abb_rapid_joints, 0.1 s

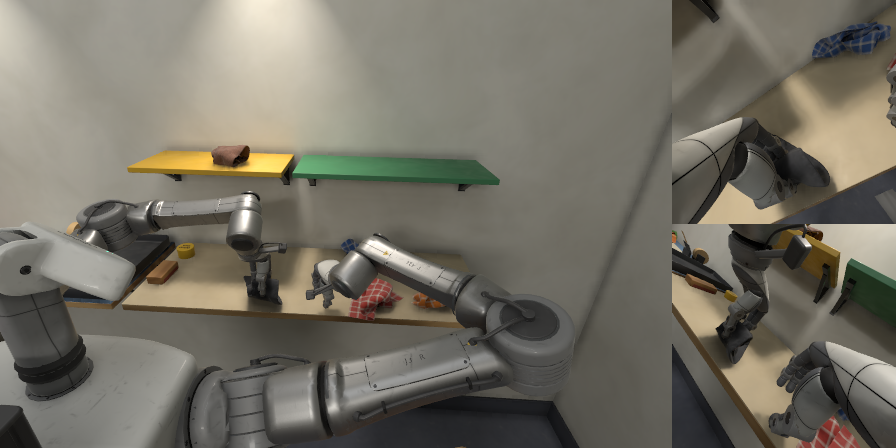R joints 46 106 -39 131 -104 35 -143, 502 -294 68, 29 11 -95, 89 35 31, 38, tips 14 24 134, 25 78 136, 6 78 135, -11 79 131. L joints 99 23 -68 89 -109 96 -89, 542 -125 51, -13 -2 -99, -99 -10 13, 11, tips 16 -35 134, 25 -62 135, 7 -63 135, -11 -57 132. Torso joints 501. Base. Camera -238 -360 622, 91 4 -42, 5 -100 2
T_ROB_R: MoveAbsJ [46.4,105.7,-39.1,130.6,-103.6,35.4,-142.8], vmax, fine, tool0;
T_ROB_R: g_MoveTo 37.9;
T_ROB_R: Set_thumb [14.1,23.6,134.2];
T_ROB_R: Set_index [25.0,77.6,135.7];
T_ROB_R: Set_middle [6.1,77.7,135.0];
T_ROB_R: Set_ring [-11.3,78.5,131.3];
T_ROB_L: MoveAbsJ [99.2,22.7,-68.2,89.4,-109.5,96.3,-89.3], vmax, fine, tool0;
T_ROB_L: g_MoveTo 10.8;
T_ROB_L: Set_thumb [16.1,-35.4,134.2];
T_ROB_L: Set_index [24.7,-62.2,135.4];
T_ROB_L: Set_middle [6.8,-62.5,135.1];
T_ROB_L: Set_ring [-11.2,-57.3,131.6];
Set_torso [500.9];
Set_base [0.0,0.0,0.0];

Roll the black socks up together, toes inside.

T_ROB_R: g_MoveTo 37.8;
T_ROB_R: Set_thumb [14.5,24.3,134.5];
T_ROB_R: Set_index [25.2,77.9,135.4];
T_ROB_R: Set_middle [6.1,78.1,135.0];
T_ROB_L: MoveAbsJ [97.8,22.5,-66.9,84.6,-105.5,96.5,-91.9], vmax, fine, tool0;
T_ROB_L: g_MoveTo 8.8;
T_ROB_L: Set_thumb [16.2,-37.1,133.7];
T_ROB_L: Set_index [24.5,-61.5,134.8];
T_ROB_L: Set_middle [6.8,-62.4,134.6];
T_ROB_L: Set_ring [-11.2,-57.1,131.6];
Set_base [-0.2,0.0,0.0];
